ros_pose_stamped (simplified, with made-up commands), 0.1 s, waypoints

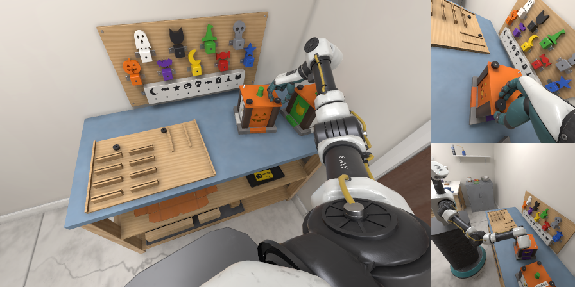R 494 -584 181, 0 0 -100, 83 56 0, 34, tips 15 23 124, 24 72 126, 6 72 125, -10 40 66, -21 38 55. Base. Head -29 49. Camera 78 -44 641, 55 -31 -78, -48 -88 1
pose: {position: {x: 0.4943, y: -0.5844, z: 0.1806}, orientation: {x: -0.471, y: -0.882, z: -0.001, w: 0.001}}
gripper: {position: 0.0339}
thumb: {thumb_x: 0.0148, thumb_y: 0.0226, thumb_z: 0.1242}
index: {index_x: 0.0235, index_y: 0.0716, index_z: 0.1256}
middle: {middle_x: 0.0063, middle_y: 0.0716, middle_z: 0.1251}
ring: {ring_x: -0.0097, ring_y: 0.0402, ring_z: 0.0660}
little: {little_x: -0.0213, little_y: 0.0377, little_z: 0.0545}
base: {forward: 0.0000, left: 0.0000, turn_left: 0.000}
head: {pan: -0.499, tilt: 0.851}

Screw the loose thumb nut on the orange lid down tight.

pose: {position: {x: 0.4941, y: -0.5845, z: 0.1807}, orientation: {x: -0.475, y: -0.880, z: 0.001, w: 0.001}}
gripper: {position: 0.0321}
thumb: {thumb_x: 0.0149, thumb_y: 0.0245, thumb_z: 0.1242}
index: {index_x: 0.0235, index_y: 0.0690, index_z: 0.1256}
middle: {middle_x: 0.0063, middle_y: 0.0696, middle_z: 0.1251}
ring: {ring_x: -0.0097, ring_y: 0.0403, ring_z: 0.0661}
little: {little_x: -0.0212, little_y: 0.0382, little_z: 0.0570}
base: {forward: 0.0002, left: -0.0001, turn_left: 0.000}
head: {pan: -0.500, tilt: 0.848}
